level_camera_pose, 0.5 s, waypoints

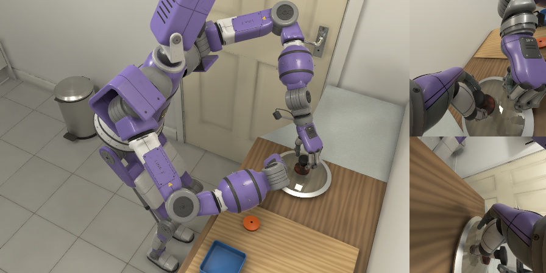R 270 1067 835, 57 80 22, -35 -1 94, 26, tips 12 18 124, 14 76 125, 6 43 73, -10 40 65. L 342 1017 862, 0 100 1, -48 -1 88, 48, tips 14 -15 125, 24 -78 126, 7 -79 125, -10 -40 66. Base. Camera 1098, 0 72 69, 100 0 0
R568767459557580522465499594026t500500500i500500500m500500500r500500500 L585754465500600501452499588048t500500500i500500500m500500500r500500500 B500500500

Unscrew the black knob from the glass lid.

R568770459556580520465501594025t503500500i501500501r500500499 L587754465500600500492500600049i501500500r500501500
